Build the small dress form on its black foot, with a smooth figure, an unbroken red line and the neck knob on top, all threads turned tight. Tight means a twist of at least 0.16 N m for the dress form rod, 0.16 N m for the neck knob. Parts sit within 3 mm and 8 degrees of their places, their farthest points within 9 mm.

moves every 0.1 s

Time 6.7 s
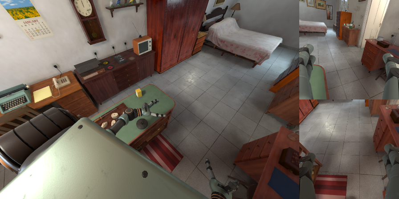C551 R592667259558550564573503432126t500425646i512574647m488574647e518606160 L516658357596507528528493404126t500575645i512426647m488426647e423628276 E530552

R497520502e521522490 L498523500e506524492
R497522502e521523490 L498525500e507525493
R497523502e521523490 L499525500e507525493
R497522502e520523490 L499524500e507524493
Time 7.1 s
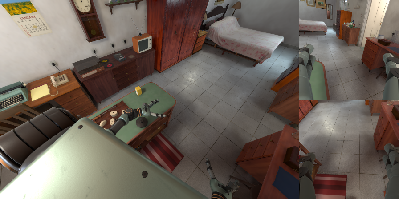C551 R592667259558550564573503432126t500425646i512574647m488574647e518606160 L516658357596507528528493404126t500575645i512426647m488426647e423628276 E530552

R497522502e520522490 L499523500e507524493
R497522502e520522491 L499523500e507524493
R497522502e520522491 L499524500e507524493
R497518502e520521490 L499521500e505523493
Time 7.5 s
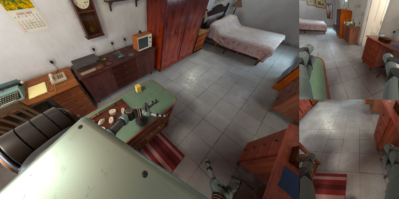C551 R592667259558550564573503432126t500425646i512574647m488574647e519606160 L516658357596507528528492404126t500575645i512426647m488426647e423628276 E530552

R497513502e520518489 L499515500e504521492
R497506502 L499508500e504513493
R497502502
hold
